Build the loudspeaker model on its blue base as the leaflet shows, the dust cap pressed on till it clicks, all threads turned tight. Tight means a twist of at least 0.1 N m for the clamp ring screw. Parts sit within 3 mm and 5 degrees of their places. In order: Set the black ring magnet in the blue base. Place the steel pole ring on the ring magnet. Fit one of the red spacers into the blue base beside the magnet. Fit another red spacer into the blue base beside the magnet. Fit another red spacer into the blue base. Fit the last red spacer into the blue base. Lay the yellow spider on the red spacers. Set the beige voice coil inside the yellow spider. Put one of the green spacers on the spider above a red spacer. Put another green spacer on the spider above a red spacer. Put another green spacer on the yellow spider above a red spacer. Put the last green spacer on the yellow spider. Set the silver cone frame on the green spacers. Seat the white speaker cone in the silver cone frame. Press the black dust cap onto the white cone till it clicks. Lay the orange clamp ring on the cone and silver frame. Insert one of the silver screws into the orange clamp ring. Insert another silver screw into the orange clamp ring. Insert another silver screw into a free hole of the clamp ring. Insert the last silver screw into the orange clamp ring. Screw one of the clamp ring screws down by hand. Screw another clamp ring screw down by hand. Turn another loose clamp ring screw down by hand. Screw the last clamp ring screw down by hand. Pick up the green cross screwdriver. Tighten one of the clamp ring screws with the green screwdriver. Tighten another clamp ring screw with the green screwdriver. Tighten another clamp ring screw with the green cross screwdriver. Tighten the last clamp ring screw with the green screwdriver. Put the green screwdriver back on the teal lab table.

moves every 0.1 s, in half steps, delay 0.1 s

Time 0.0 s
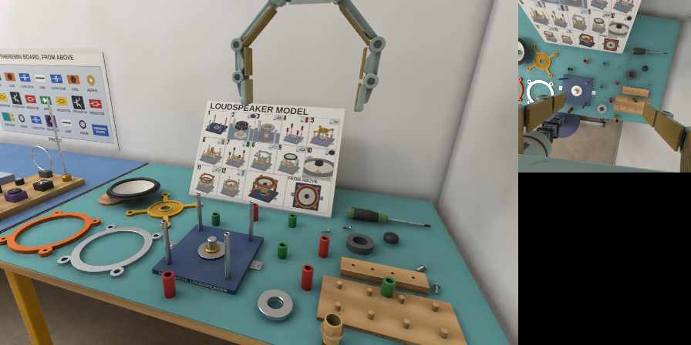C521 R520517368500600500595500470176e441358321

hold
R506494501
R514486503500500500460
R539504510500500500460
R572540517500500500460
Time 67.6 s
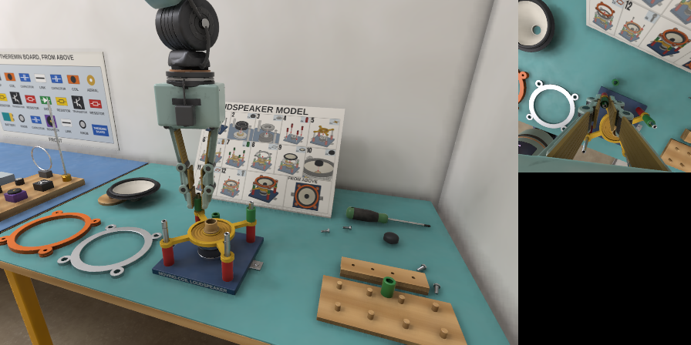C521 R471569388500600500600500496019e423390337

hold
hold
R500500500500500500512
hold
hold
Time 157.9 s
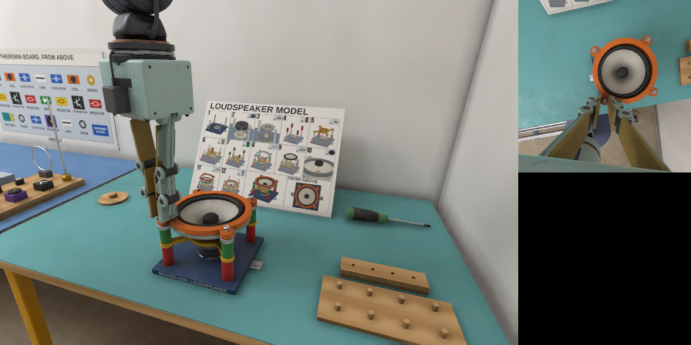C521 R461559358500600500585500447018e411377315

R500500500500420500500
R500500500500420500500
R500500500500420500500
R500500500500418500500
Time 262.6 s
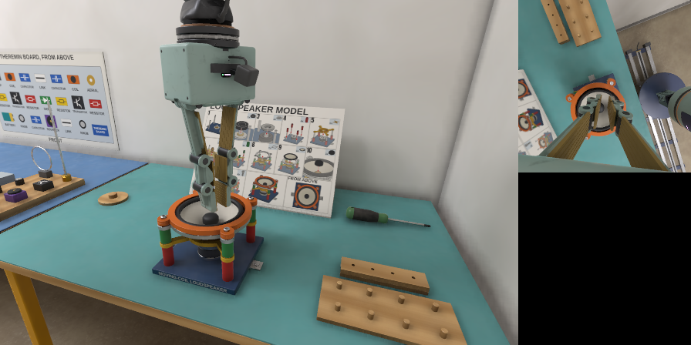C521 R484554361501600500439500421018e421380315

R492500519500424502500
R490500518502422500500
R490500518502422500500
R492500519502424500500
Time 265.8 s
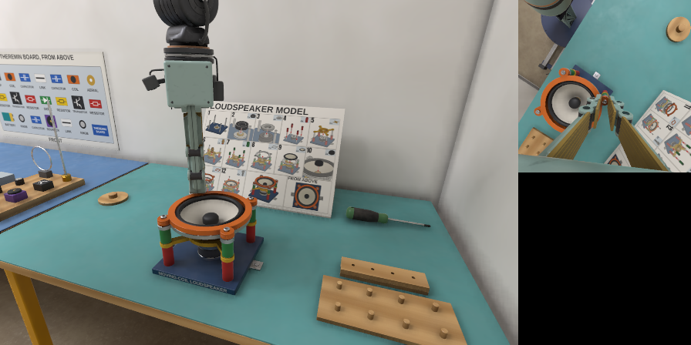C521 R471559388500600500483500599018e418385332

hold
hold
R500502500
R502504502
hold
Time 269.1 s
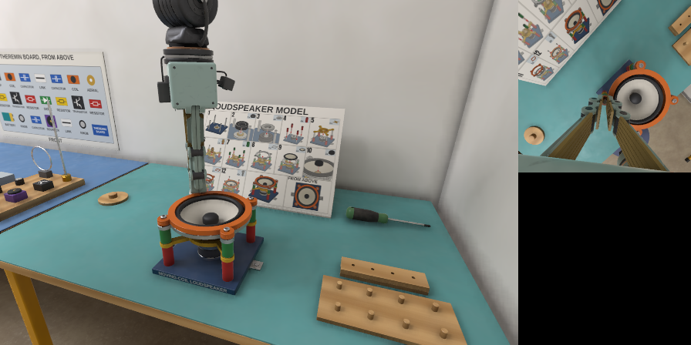C521 R471559388500600500525500403010e418385332

R500500500500582500500
R500500500500582500500
R500500500500584500500
R500498500502584500500
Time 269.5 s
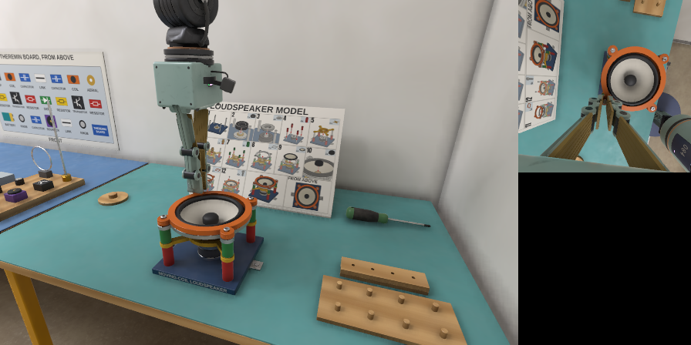C521 R471559388500600500463500407010e418385332

R500498500502582500500
R500498500500582500500
R500498500498582500500
R500498500500582500500
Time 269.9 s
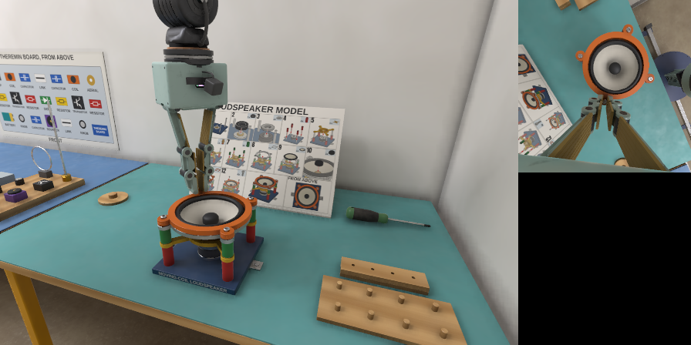C521 R471560388500600500416500446010e418385332

R500498500502582500500
R500498500502582500500
R500498500498564500500
R500498500500532500500
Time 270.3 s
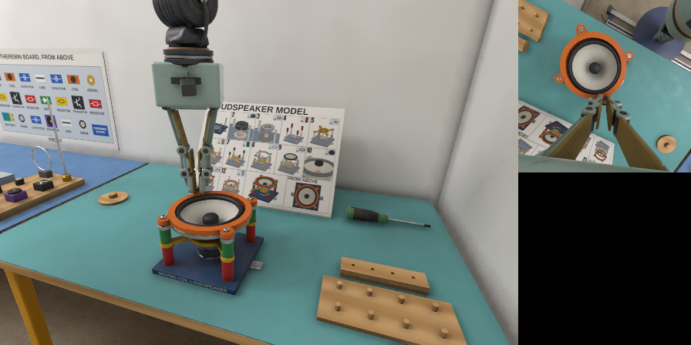C521 R471560388500600500400500504010e418385332

hold
hold
R500498500498500500510
R500498500498500500508
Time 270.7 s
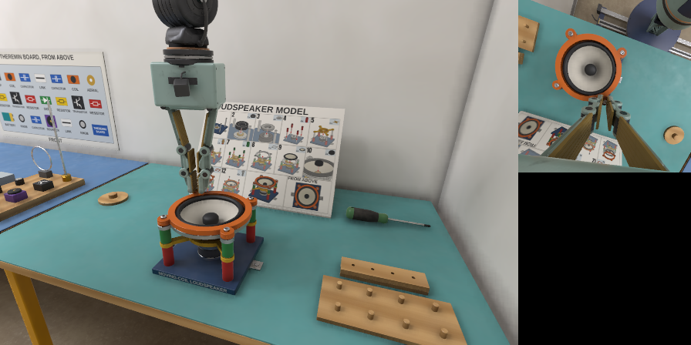C521 R471560388500600501401500512010e418385332

hold
hold
R500500500500494500500
R500500500500466500500
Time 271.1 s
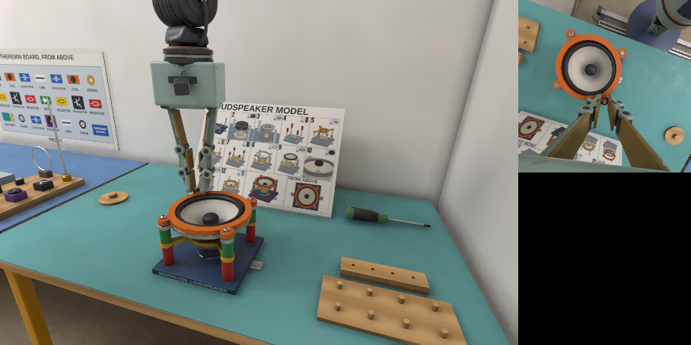C521 R471559388500600500401500511018e418385332

R500498500500434500500
R500498500500418500500
R500498500500416500500
R500500500500418500500
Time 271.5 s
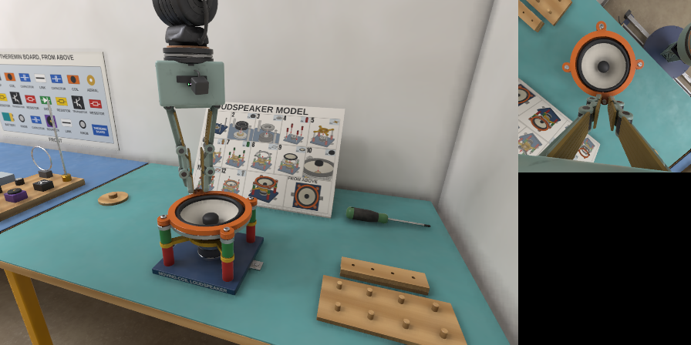C521 R471559388500600500410500456018e418385332

R500500500500418500500
R500500500500418500500
R500500500500416500500
R500500498500418500500
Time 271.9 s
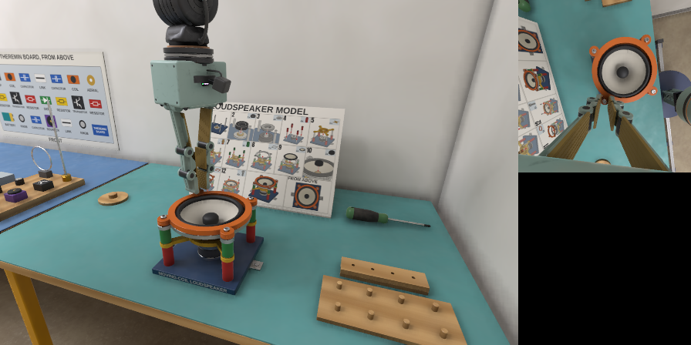C521 R471559388500600500446500416018e418385332

R500500498500418500500
R500500500500416500500
R500500500500418500500
R500500500500418500500
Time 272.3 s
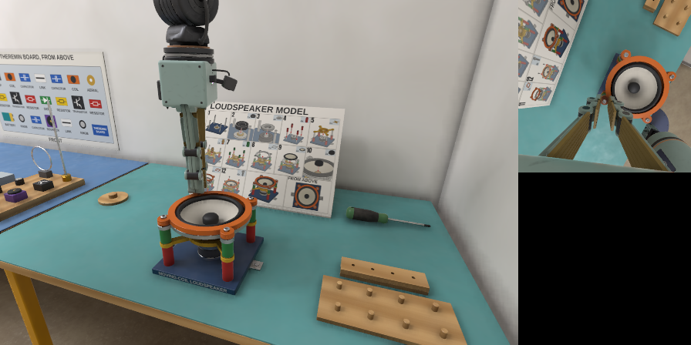C521 R471559388500600500513500401018e418385332

R500500500500418500500
R500500500500418500500
R500500500500418500500
R500500500500416500500
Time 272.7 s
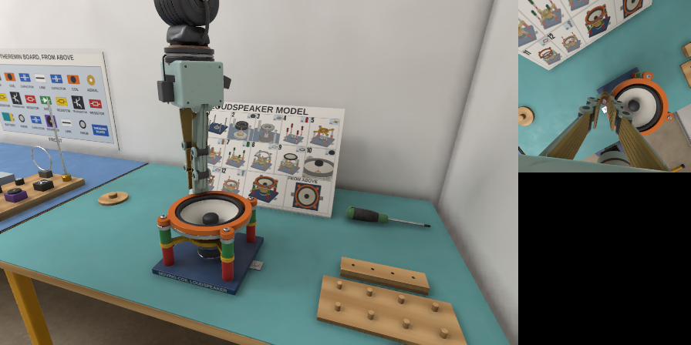C521 R471559388499600500562501422018e418385332

R500500500500418500500
R500500500500418500500
R498500500500416500500
R498500500500418498500
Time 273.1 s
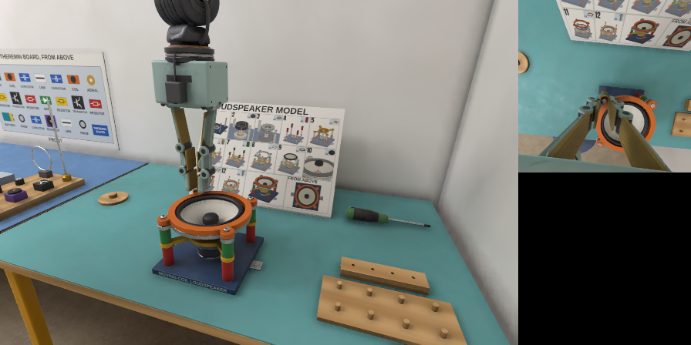C521 R471559388499600500596501473018e418385332

R500500500500418498500
R500500500500418500500
R502500500500416500500
R500502500500418500500
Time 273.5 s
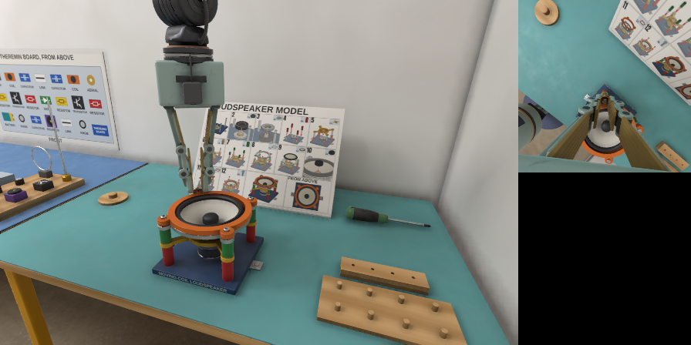C521 R471559388500600500591500542018e418385332

R500506500500418500500
R500506500500416500500
R500502500500418500500
R500502500500418500500
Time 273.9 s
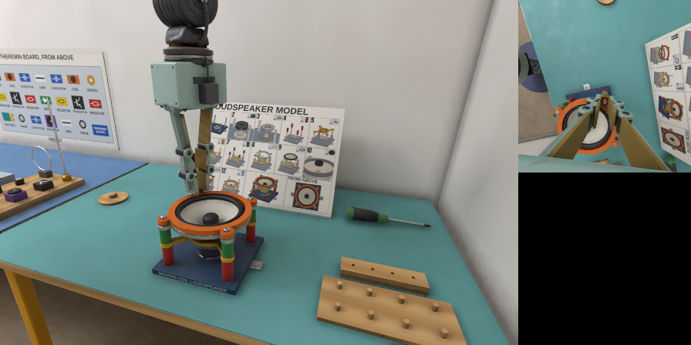C521 R470560388500600500556500583018e418385332

R500502500500418500500
R500502500500418500500
R500502500500422500489
R502502500500452500500
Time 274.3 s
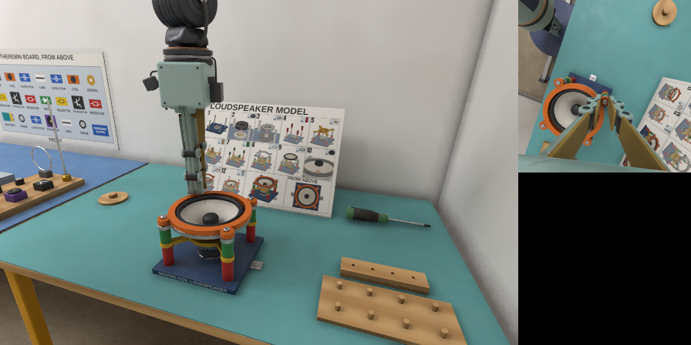C521 R470560388500600500498500600018e418385332

hold
R500500500500498500500
hold
hold
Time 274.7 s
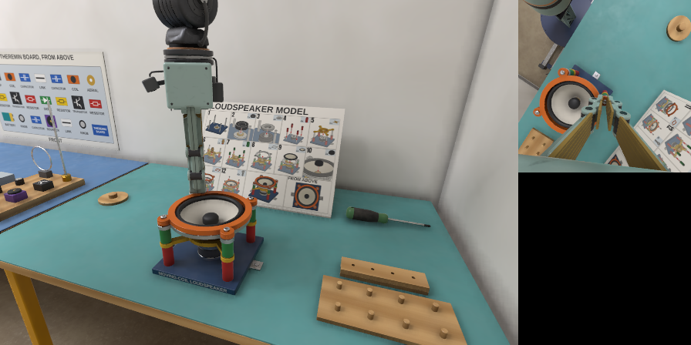C521 R471560388500600500483500599010e418385332

R500500500500508500500
R500500500500536500500
R500500500500566500500
R500500500500580500500
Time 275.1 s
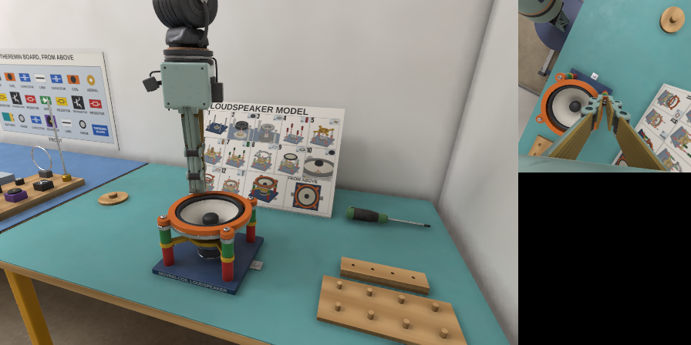C521 R471560388500600500509500600010e418385332

R500500500500582500500
R500500500500582500500
R500500498500584500500
R500500498500584500500
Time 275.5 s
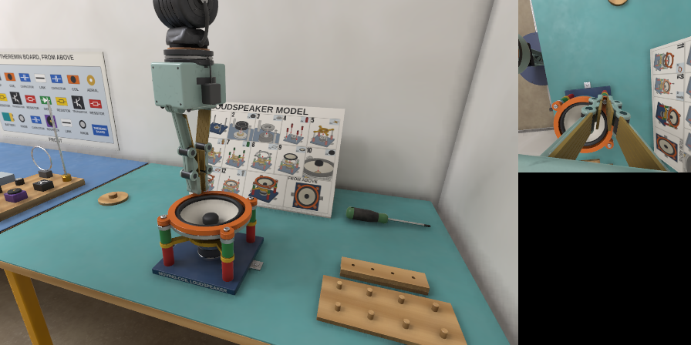C521 R471560388500600500559500581010e418385332

R500500500500584500500
R500500500500582500500
R500500500500582500500
R500500498500582500500
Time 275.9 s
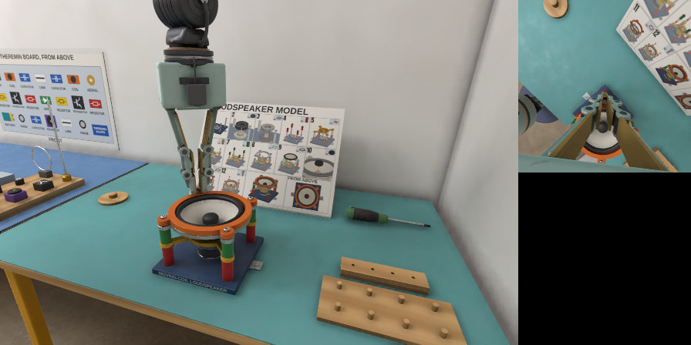C521 R471560388500600500595500531010e418385332

R500500498500582500500
R500500498500582500500
R500500500500584502500
R500500500500584502500
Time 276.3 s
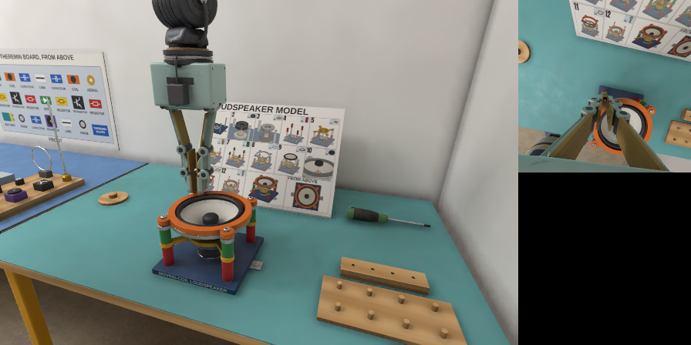C521 R471560388500600500595500469010e418385332

R500500498500582500500
R500500498500582500500
R500500498500584500500
R498500500500584500500
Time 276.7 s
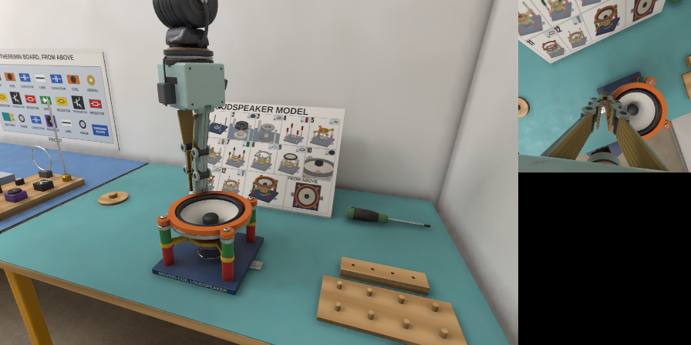C521 R471560388500600500559500419010e418385332

R498500500500582500500
R500500500502582502500
R500500498502582502500
R500500498500584500500
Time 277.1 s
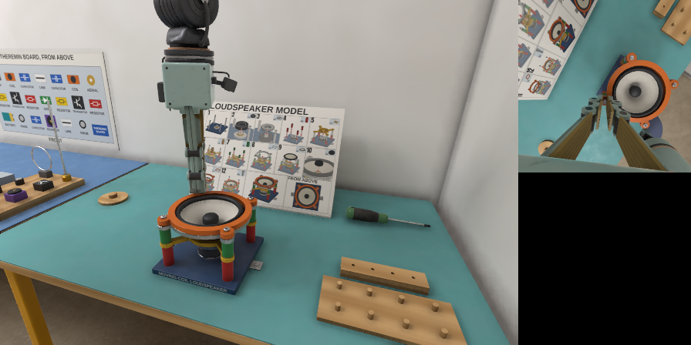C521 R471560388499600500501500400010e418385332

R498500500500584500500
R498500500500582500500
R498500500500582500500
R500500500500584500500
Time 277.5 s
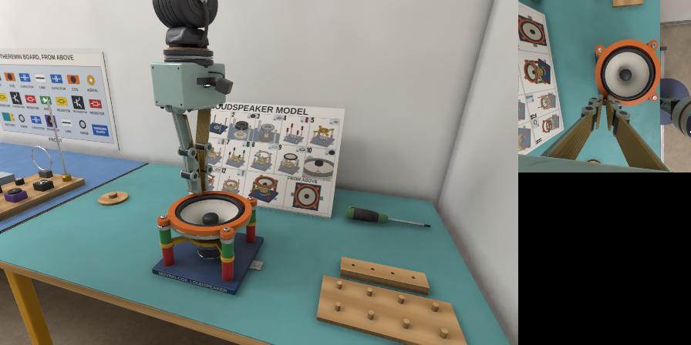C521 R471560388500600500436500423010e418385332

R500500500502584500500
R500500500502582500500
R500500500500582500500
R500500500500582500500
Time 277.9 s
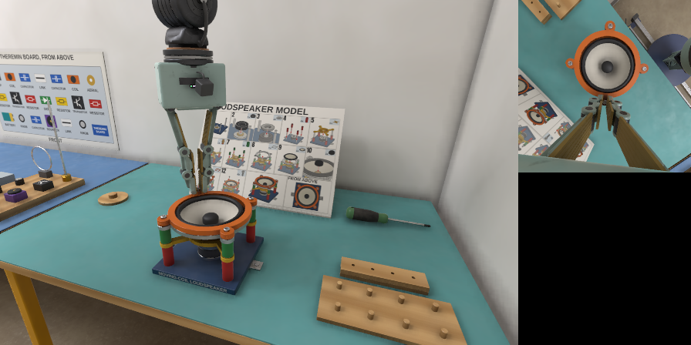C521 R471560388500600500403500475010e418385332

R500500500502576500500
R500500500502548500500
R500500500500518500500
hold
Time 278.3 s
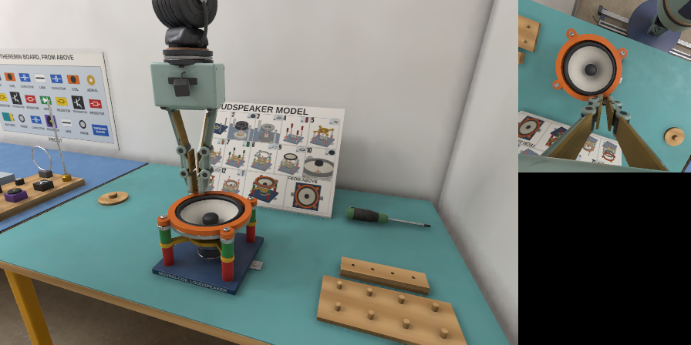C521 R471560388500600500401500512010e418385332

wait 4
R500502500
hold
hold
R500502500500500500508
hold
hold
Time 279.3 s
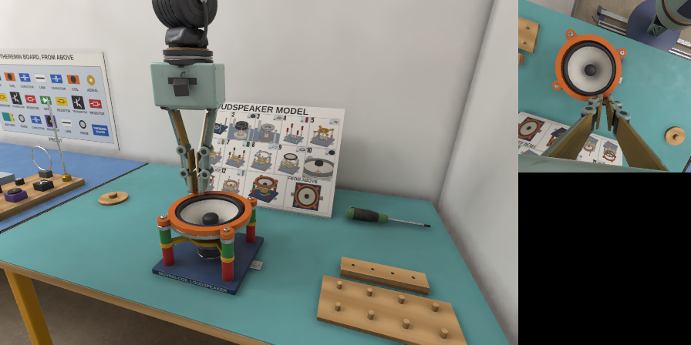C521 R471560388500600500401500512010e418385332

hold
hold
hold
R500502500500482500500
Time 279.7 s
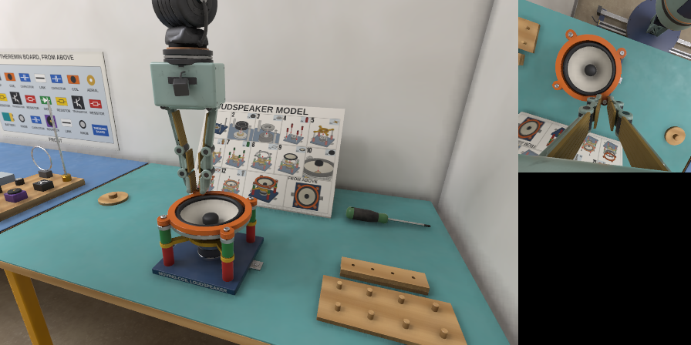C521 R471560388500600500401500512017e418385332

R500500500500448500500
R500500500500424500500
R500500500500416500500
R500500500500416500500
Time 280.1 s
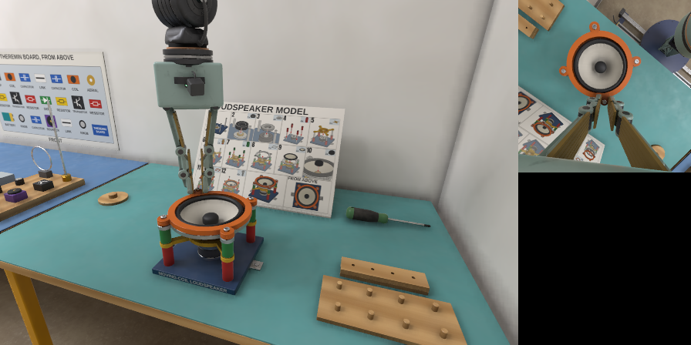C521 R470559388500600500404500472018e418385332

R500500500500418500500
R500500500500418500500
R500500500500416500500
R500500500500418500500
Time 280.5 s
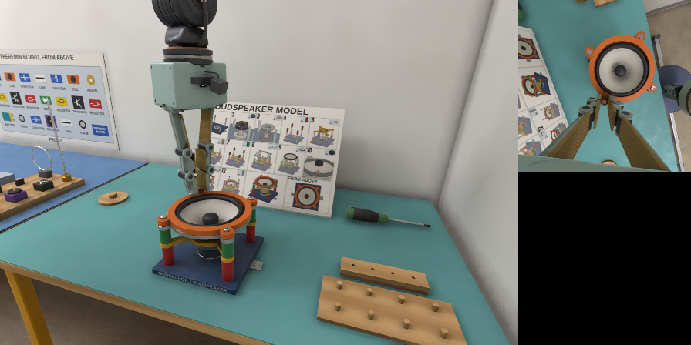C521 R470559388500600500445500416018e418385332

R500500500500418500500
R500500500500418500500
R500500500500418500500
R500500500500418500500
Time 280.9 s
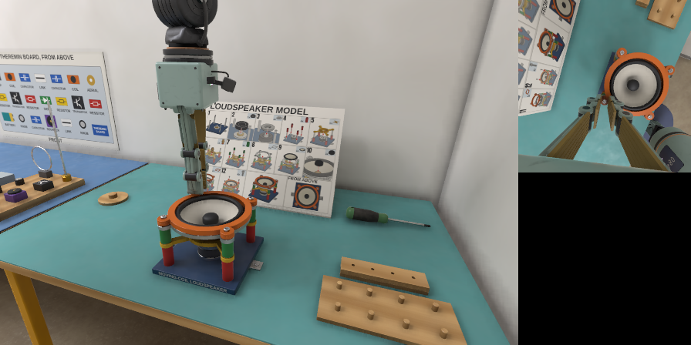C521 R470559388500600500496500400018e418385332

R500500500500416500500
R500500500500416500500
R500500500500418500500
R500500500498418500500
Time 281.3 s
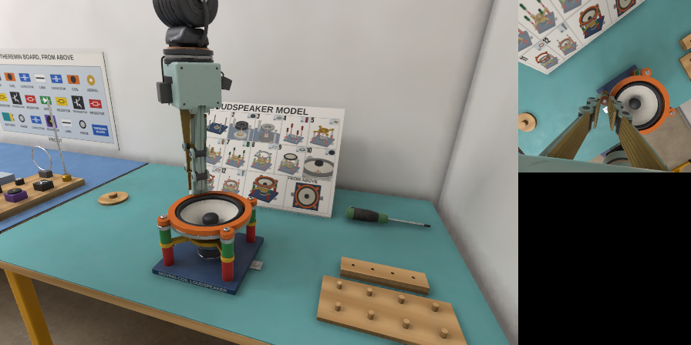C521 R470559388500600500556500417018e418385332

R500500500498418500500
R500500500500418500500
R500500500500418500500
R500500500500418500500
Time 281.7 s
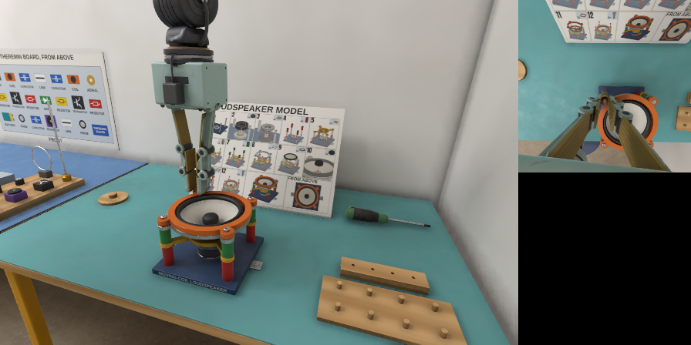C521 R471559388500600500594500465018e418385332

R500500500500418500500
R500500500500418500500
R500500500500418500500
R500502500500418500500
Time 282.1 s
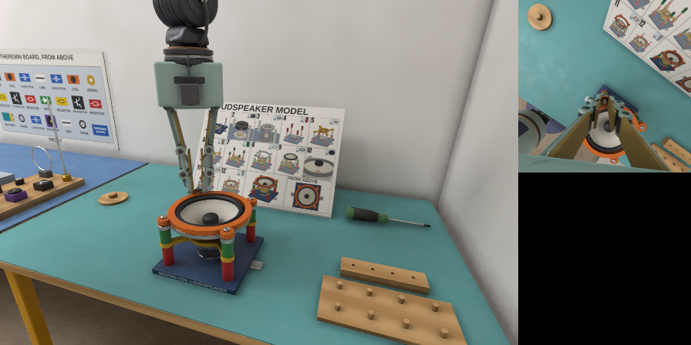C521 R471559388500600500597500526018e418385332

R500502500500418500500
R500504500500418500500
R500504500500418500500
R500504500500416500500
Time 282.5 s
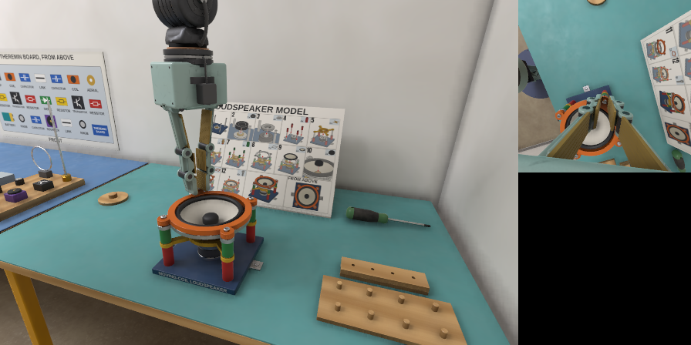C521 R470560388500600500558500582018e418385332

R502504500500416500500
R502504500500418500500
R502504500500418500500
R500504500500436500489
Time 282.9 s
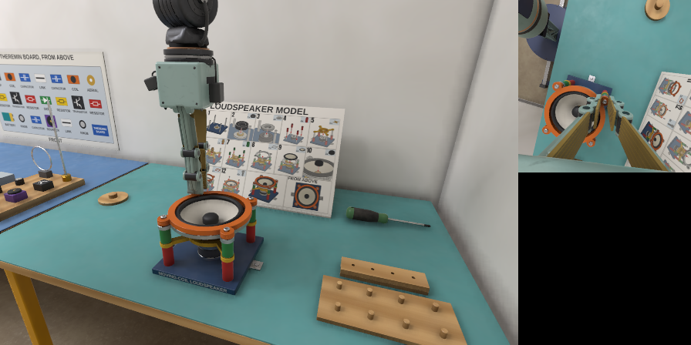C521 R471560388500600499507501600018e418385332

R500504500502468500500
hold
hold
hold
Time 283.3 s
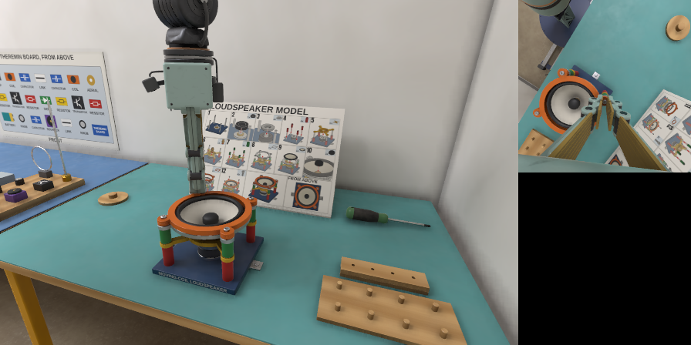C521 R471560388500600500484500599010e418385332

hold
R500502500500520500500
R500502500500552500500
R500502500500576500500
R500502500500584500500
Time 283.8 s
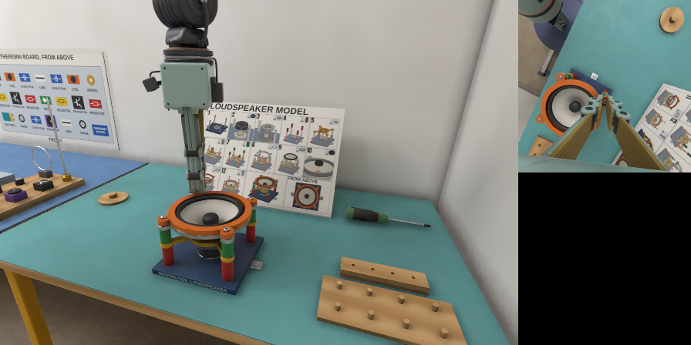C521 R471560388500600500509500600010e418385332

R500502500500586500500
R500502498500586500500
R500502498500584500500
R500502498500584500500
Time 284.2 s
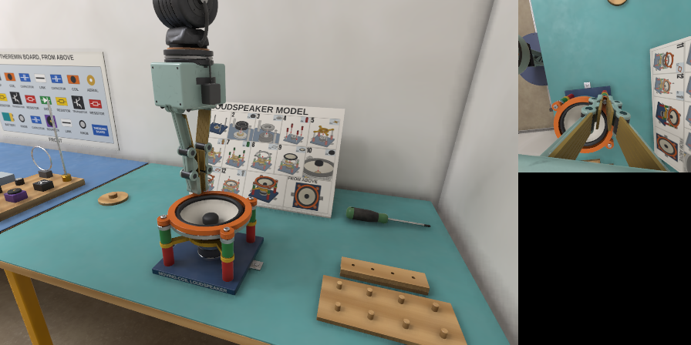C521 R471560388500600500560500580010e418385332

R500502500500586500500
R500502500500586500500
R500502498500586500500
R500502498500584500500
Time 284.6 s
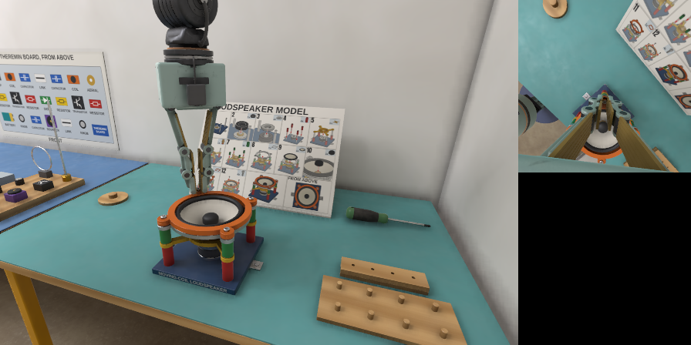C521 R471560388500600500595500530010e418385332

R500502498500584500500
R500502500500584502500
R500502498500582502500
R500502498500584500500
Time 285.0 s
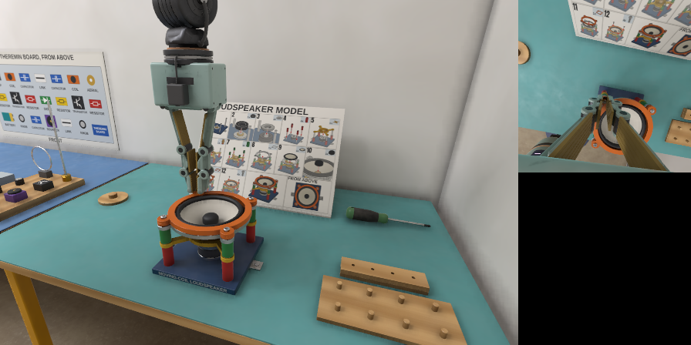C521 R471560388500600500595500468010e418385332

R498502498500584498500
R500502500500584500500
R500502500500584502500
R500502498502584502500
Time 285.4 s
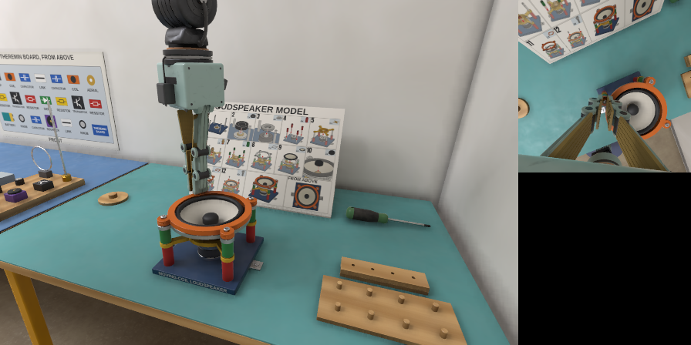C521 R471560388501600500559499419010e418385332

R500502498502584500500
R498502498500584500500
R498502500498584500500
R500502500500584502500
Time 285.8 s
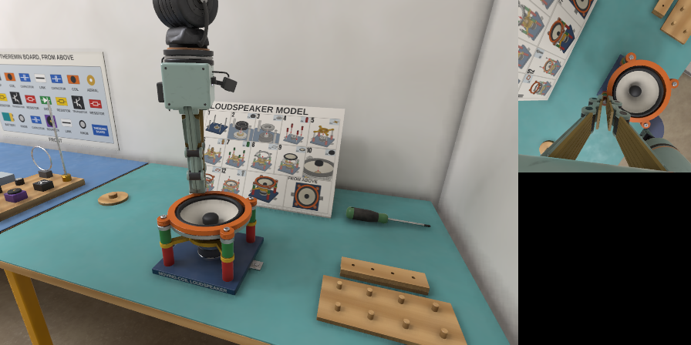C521 R471560388500600501500501400009e418385332

R500502500500582502500
R500502500500582500500
R498502500500582500500
R500502500500582500500
